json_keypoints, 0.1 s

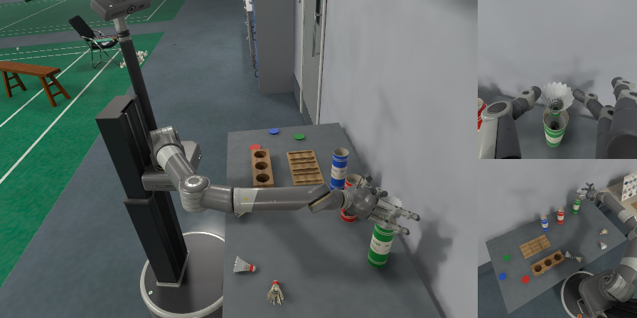R 916 -237 328, 88 32 -35, 34 -94 1, 60, tips 0 -43 176, 30 106 171, 0 40 178, -30 106 171. Base. Camera 580 -1069 1133, -16 79 -59, 99 12 -9
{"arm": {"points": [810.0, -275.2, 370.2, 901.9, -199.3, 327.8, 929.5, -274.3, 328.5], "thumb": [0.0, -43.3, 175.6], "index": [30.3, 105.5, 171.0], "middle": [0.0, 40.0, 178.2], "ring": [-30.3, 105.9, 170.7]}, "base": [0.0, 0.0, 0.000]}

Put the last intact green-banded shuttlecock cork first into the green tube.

{"arm": {"points": [810.3, -274.8, 363.6, 905.1, -206.4, 321.3, 927.2, -267.6, 321.9], "thumb": [0.0, -39.0, 175.1], "index": [30.3, 106.0, 170.5], "middle": [0.0, 33.6, 176.9], "ring": [-30.3, 106.2, 170.6]}, "base": [0.2, 0.0, 0.000]}
